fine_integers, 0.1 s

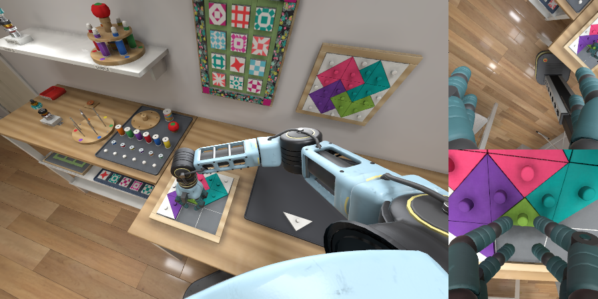R 401 -10 46, -9 5 -99, -55 -84 1, 22, tips 19 -19 131, 19 19 131, -19 18 131, -19 -18 131. L 472 392 552, 0 0 -100, 0 -100 0, 112, tips 19 66 131, 19 -66 131, -19 -66 131, -19 66 131. Base. Head -21 52. Camera 124 -25 685, 57 -22 -79, -36 -93 0
40102,-1027,4638,-29808,8928,1625,2191,1876,-1893,13124,1857,1918,13149,-1857,1817,13101,-1857,-1841,13121,47201,39205,55237,31408,-9,-37,11170,1857,6609,13105,1857,-6609,13103,-1857,-6609,13103,-1857,6612,13102,0,0,0,-3684,9082

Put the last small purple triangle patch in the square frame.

39963,-1417,6184,-29730,9043,1621,2220,1877,-1935,13115,1857,1930,13144,-1857,1837,13096,-1857,-1865,13116,47205,39207,55237,31418,-8,-20,11170,1857,6609,13105,1857,-6609,13104,-1857,-6609,13103,-1857,6612,13102,-22,-8,-2,-3680,9080
